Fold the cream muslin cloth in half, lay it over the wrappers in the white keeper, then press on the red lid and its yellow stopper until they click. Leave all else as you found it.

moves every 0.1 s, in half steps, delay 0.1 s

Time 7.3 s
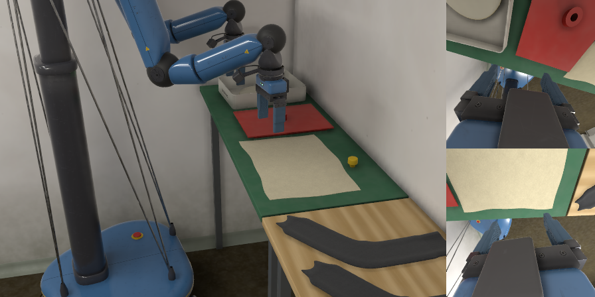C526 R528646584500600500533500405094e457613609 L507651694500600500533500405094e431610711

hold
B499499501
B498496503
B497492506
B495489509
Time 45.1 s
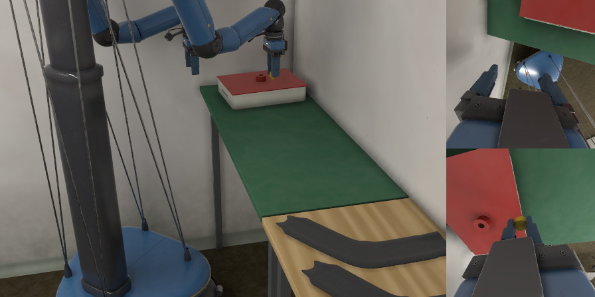C526 R541655720500600499526499403026e485609665 L467659749500600500526500403094e397611712

R464500594
R473506574
R482512549
R489508524
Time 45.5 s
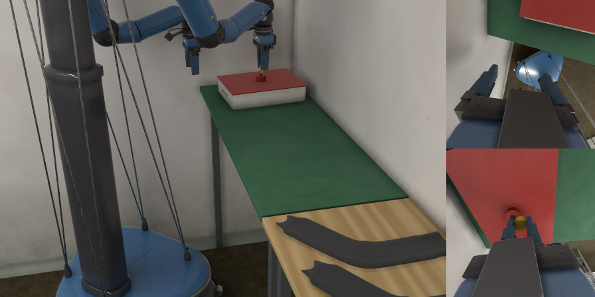C526 R534656740500600499526499403026e487604676 L467659749500600500526500403094e397611712

hold
R501500498
hold
hold
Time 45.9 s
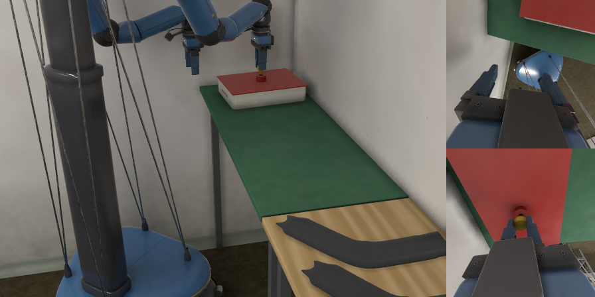C526 R533657743500600500526500403026e487603678 L467659749500600500526500403094e397611712

R501508498
R501514496499500502500
R501516498
R502514501
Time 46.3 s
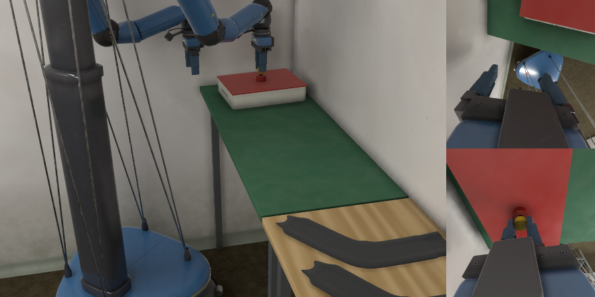C526 R533659743499600499526500403026e487603678 L467659749500600500526500403094e397611712

R500514500
R501514498
R501510498
hold
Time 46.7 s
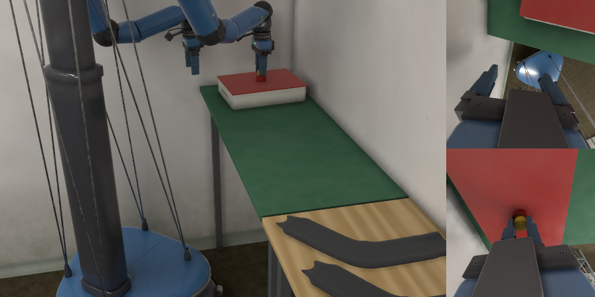C526 R533662743499600500526500403026e487603678 L467659749500600500526500403094e397611712

hold
R501508498
R501516498
R501522498
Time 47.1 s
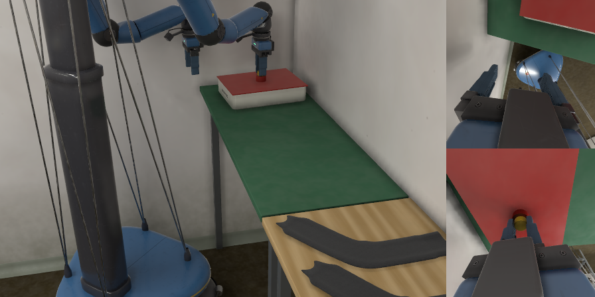C526 R533663743499600500526500403026e487603678 L467659749500600500526500403094e397611712

R501528498
hold
hold
hold
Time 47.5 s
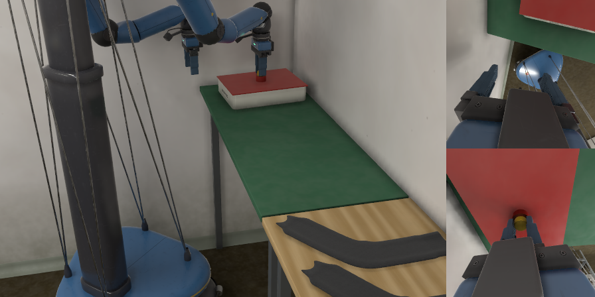C526 R533663743500600500526500403026e487603678 L467659748500600501526500403094e397611712

R501512496
R501498496
R501494498
R501494498
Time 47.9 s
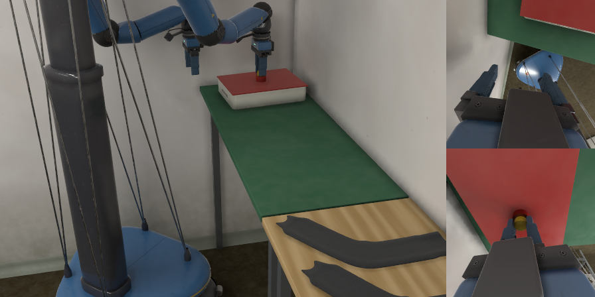C526 R533663743499600500526500403026e487604678 L467659749500600500526500403094e397611712

hold
hold
hold
hold
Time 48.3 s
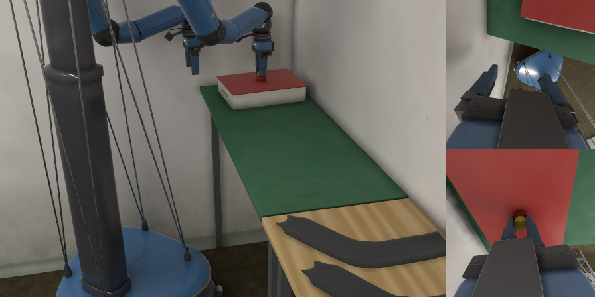C526 R533663743499600500526500403026e487604678 L467659749500600500526500403094e397611712

R500496500500500500512
R500498500500500500520
R500500500
hold
hold
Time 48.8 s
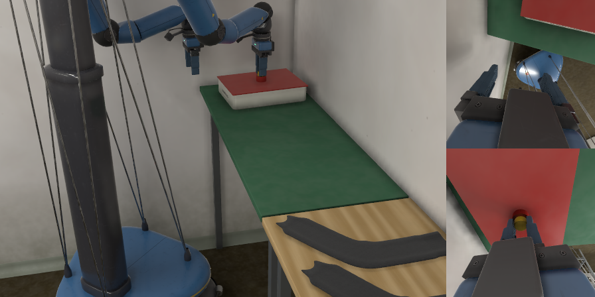C526 R533663743499600499526500403026e487603678 L467659749500600500526500403094e397611712

hold
hold
hold
hold
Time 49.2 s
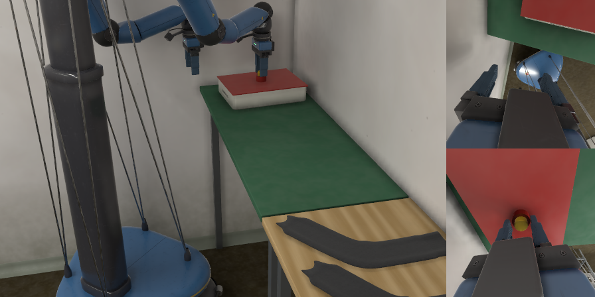C526 R533663743499600500526500403046e487603678 L467659749500600500526500403094e397611712

R499494498
R497470495
R495448486501500498540
R486448459503500497540
